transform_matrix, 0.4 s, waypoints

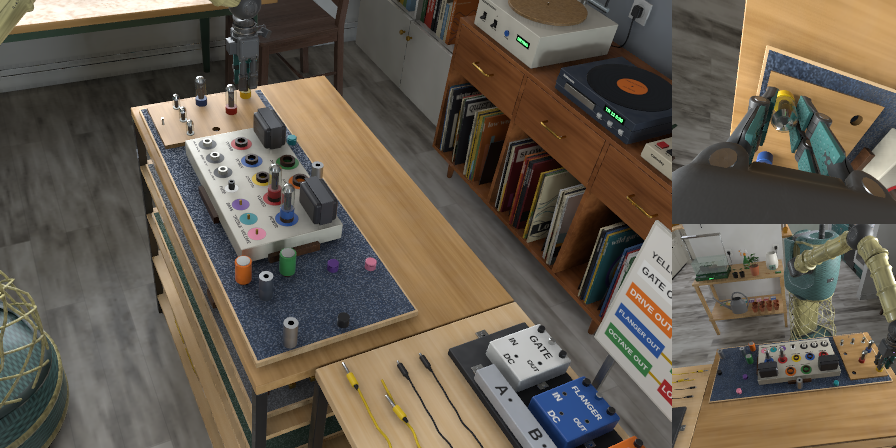R 915 -235 81, 1 0 -100, -38 -93 0, 27. Base. Camera -237 -1509 1096, 59 46 -67, 67 -74 8
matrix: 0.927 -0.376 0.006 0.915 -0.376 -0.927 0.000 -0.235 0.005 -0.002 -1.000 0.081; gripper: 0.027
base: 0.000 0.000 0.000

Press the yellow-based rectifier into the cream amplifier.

matrix: 0.927 -0.376 0.006 0.906 -0.376 -0.927 -0.001 -0.248 0.006 -0.002 -1.000 0.134; gripper: 0.014
